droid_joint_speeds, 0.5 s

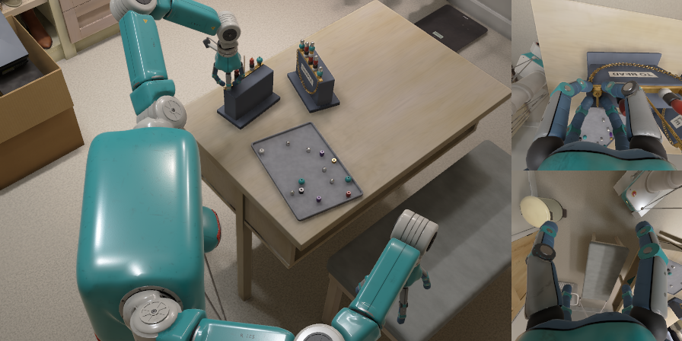R joints 98 46 -71 76 -78 99 142, 528 -178 302, 0 0 -100, 0 100 0, 126, tips 0 -73 123, 72 0 123, 0 72 123, -72 0 123. L joints 55 127 -88 110 -69 56 76, 220 630 142, 0 0 -100, 5 100 0, 22, tips 0 18 123, 17 0 123, 0 -17 124, -17 0 123. Torso joints 446. Base. Camera 173 -791 1514, 6 61 -79, 100 -8 1

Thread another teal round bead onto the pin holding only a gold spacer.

[0.00, 0.00, 0.00, 0.00, 0.00, 0.00, 0.00, 0.00, 0.000, 0.000, 0.000, 0.000, 0.000, 0.000, 0.000, 0.000, 0.000, 0.000, 0.000, 0.000, 0.18, 0.08, 0.20, 0.08, 0.01, 0.35, -0.03, 0.71, 0.000, 0.000, 0.000, 0.000, 0.000, 0.000, 0.000, 0.000, 0.000, 0.000, 0.000, 0.000, 0.002, 0.000, 0.000, 0.000]
